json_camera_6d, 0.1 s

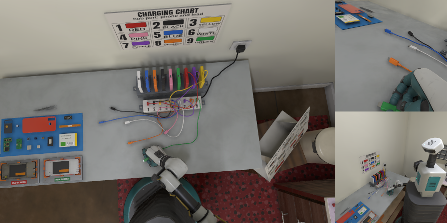R -104 234 1255, -41 37 83, -53 -84 12, 2, tips 19 34 105, 18 58 107, 7 44 70, -9 41 62, -21 40 56. Base. Camera 2091, -1 -17 -99
{"arm": {"position": [-0.104, 0.234, 1.255], "rotation": [-0.743, 0.397, -0.539, -0.533, -0.838, 0.117], "gripper": 0.002, "thumb": [0.019, 0.034, 0.105], "index": [0.018, 0.058, 0.107], "middle": [0.007, 0.044, 0.070], "ring": [-0.009, 0.041, 0.062], "little": [-0.021, 0.040, 0.056]}, "base": [0.000, 0.000, 0.000]}

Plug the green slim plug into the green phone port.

{"arm": {"position": [-0.104, 0.235, 1.257], "rotation": [-0.744, 0.395, -0.539, -0.532, -0.838, 0.119], "gripper": 0.000, "thumb": [0.019, 0.046, 0.100], "index": [0.021, 0.046, 0.101], "middle": [0.007, 0.044, 0.068], "ring": [-0.010, 0.041, 0.059], "little": [-0.021, 0.040, 0.054]}, "base": [0.000, 0.000, 0.000]}
